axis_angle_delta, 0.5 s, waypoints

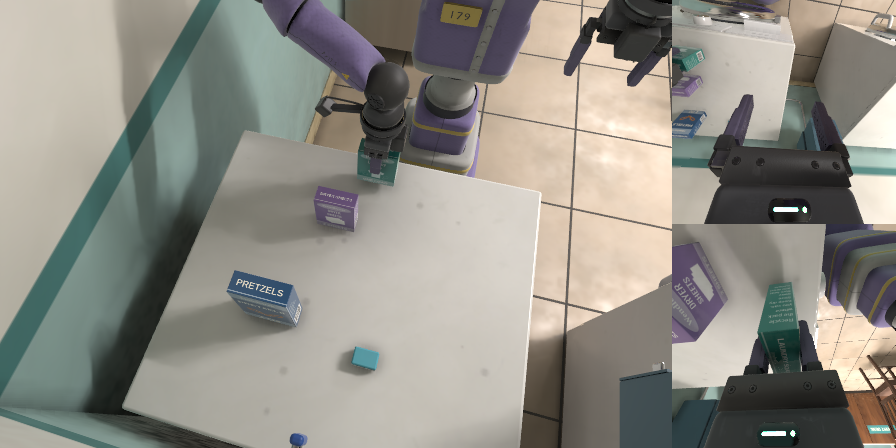R 324 -107 77, 0 -1 -100, -100 0 0, 30. L 265 163 292, 0 0 -100, 0 100 0, 68. Camera 756 -44 724, -41 -14 -90, -26 96 -3

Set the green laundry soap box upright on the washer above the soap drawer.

right position: 0.4 2.5 1.1; rotation: 0.44 0.82 -0.35 0.1; gripper: 2.8
left position: 0.0 0.1 0.0
